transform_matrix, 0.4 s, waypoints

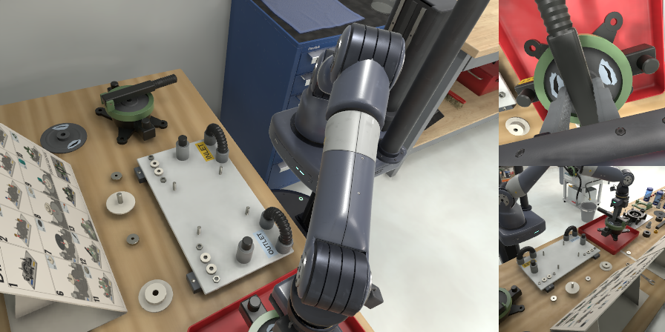R 485 453 130, -1 0 -100, -2 100 0, 29. Base. Camera 709 546 740, -42 -53 -74, -86 50 13
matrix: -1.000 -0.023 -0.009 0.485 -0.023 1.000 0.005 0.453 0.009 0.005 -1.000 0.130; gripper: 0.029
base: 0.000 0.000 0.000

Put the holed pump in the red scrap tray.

matrix: -1.000 -0.023 -0.009 0.484 -0.024 1.000 0.004 0.452 0.009 0.004 -1.000 0.123; gripper: 0.000
